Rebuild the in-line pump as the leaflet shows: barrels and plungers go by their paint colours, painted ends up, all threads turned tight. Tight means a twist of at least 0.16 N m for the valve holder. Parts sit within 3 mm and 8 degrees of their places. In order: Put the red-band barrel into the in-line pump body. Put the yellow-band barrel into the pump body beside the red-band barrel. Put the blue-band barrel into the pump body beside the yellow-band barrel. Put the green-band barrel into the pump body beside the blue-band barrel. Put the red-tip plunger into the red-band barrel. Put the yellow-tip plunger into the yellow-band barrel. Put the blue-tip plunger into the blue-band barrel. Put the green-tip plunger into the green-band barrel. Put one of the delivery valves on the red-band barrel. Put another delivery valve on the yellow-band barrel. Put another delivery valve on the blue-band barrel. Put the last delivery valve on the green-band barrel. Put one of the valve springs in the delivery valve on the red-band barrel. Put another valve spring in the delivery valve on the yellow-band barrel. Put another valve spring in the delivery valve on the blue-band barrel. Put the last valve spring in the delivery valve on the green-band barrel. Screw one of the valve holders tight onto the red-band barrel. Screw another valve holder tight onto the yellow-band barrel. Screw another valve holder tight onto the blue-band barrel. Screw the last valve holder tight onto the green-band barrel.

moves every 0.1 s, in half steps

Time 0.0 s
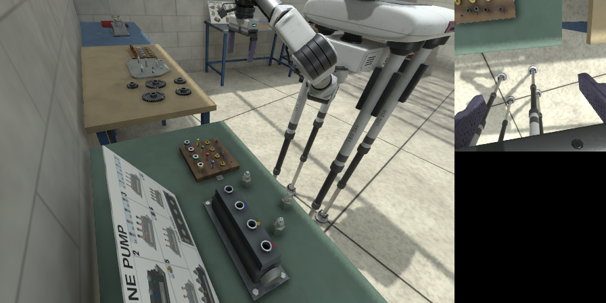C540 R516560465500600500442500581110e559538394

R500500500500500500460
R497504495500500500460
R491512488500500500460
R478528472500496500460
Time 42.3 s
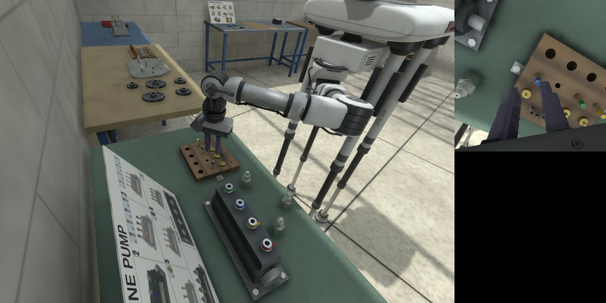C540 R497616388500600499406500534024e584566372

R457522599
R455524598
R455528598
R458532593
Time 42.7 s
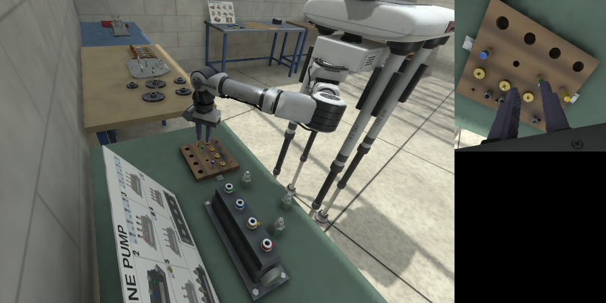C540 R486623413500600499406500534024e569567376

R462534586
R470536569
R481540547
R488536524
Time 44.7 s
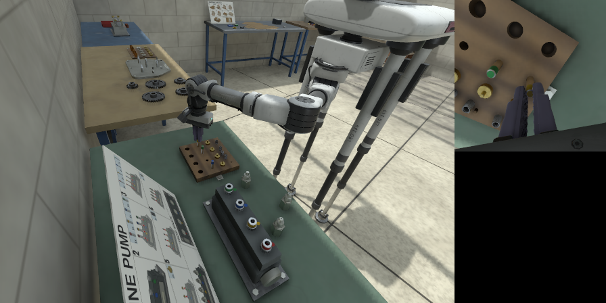C540 R479634426500600500406500534008e557572381

R503458495
R506436483
R517424463
R526426440
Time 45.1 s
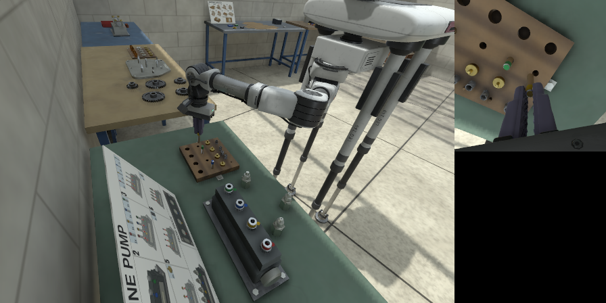C540 R481622422500600500406500534008e560566380

R535436420
R539448410
R540456407
R540460405
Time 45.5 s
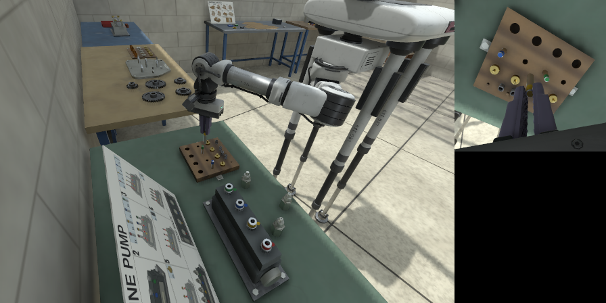C540 R490609404500600500406500534008e574562375

R540464405
R543468403
R543472401
R543474401
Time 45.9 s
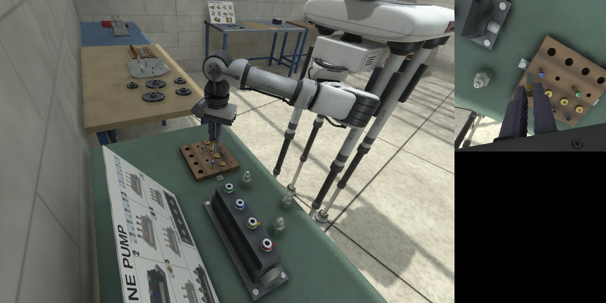C540 R499602383500600500406500534008e587560372

R541478401
R541480401
R543482401
R544484399
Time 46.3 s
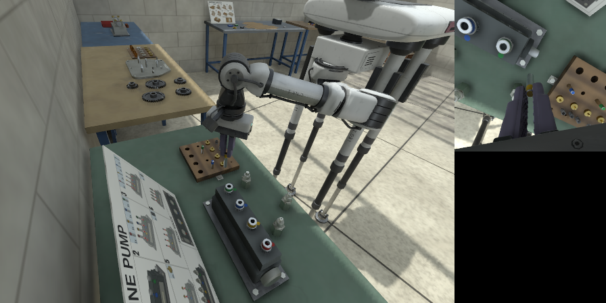C540 R509597361500600500406500534008e595560371

R544488399
R544490399
R543494401
R543500401
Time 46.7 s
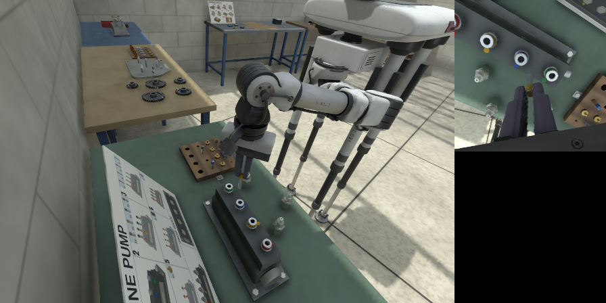C540 R518595339500600500406500534008e599560371

R538508412
R531516429
R519520453
R507522479
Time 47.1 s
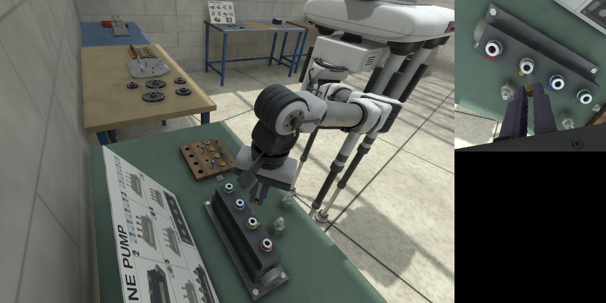C540 R525598323499600500406500534008e599562370

R501516494
hold
hold
hold
R500508502
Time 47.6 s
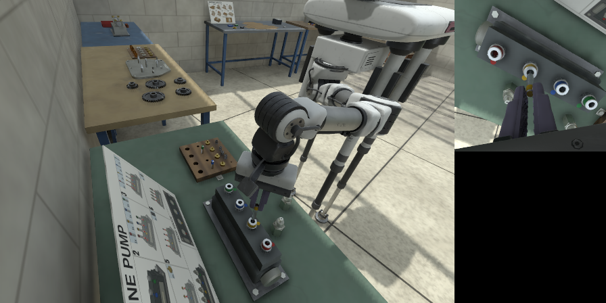C540 R526600323500600499406500534008e599563370

R500518500
R500526500
R500528500
R500534500
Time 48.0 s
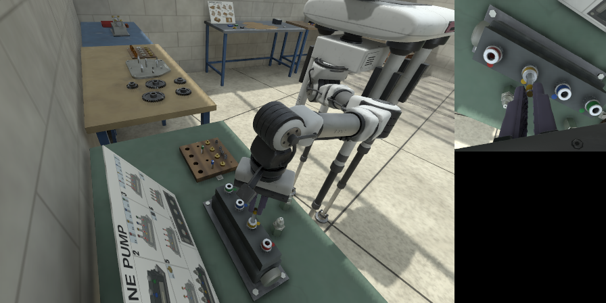C540 R526605323500600499406500534008e600565370

R500540500
R498538500
R498532500
R500522500
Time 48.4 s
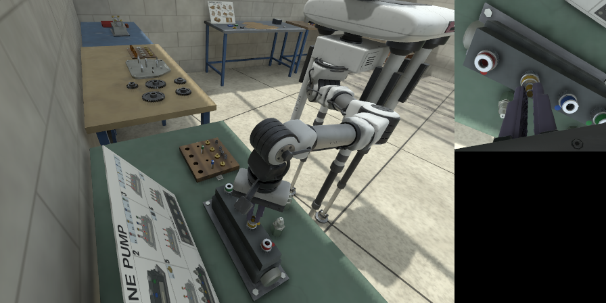C540 R526613322500600499406500534008e601569369

R500514500
R500506500
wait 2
R500500500500500500516
hold
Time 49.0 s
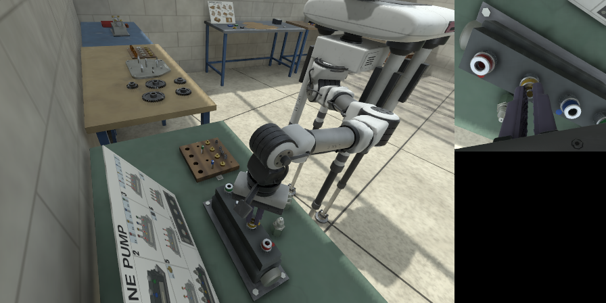C540 R526615322500600499406500534008e602570369

hold
hold
hold
hold
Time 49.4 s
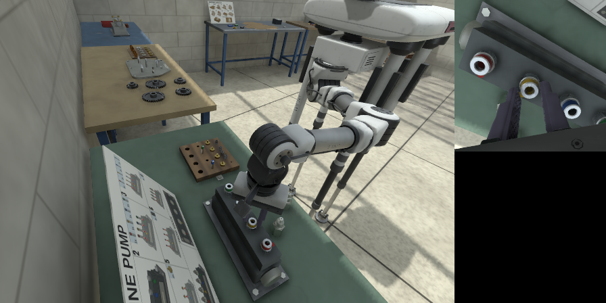C540 R526615322500600499406500534024e602570369

R500494500
R500482502
R494474515
R485472540
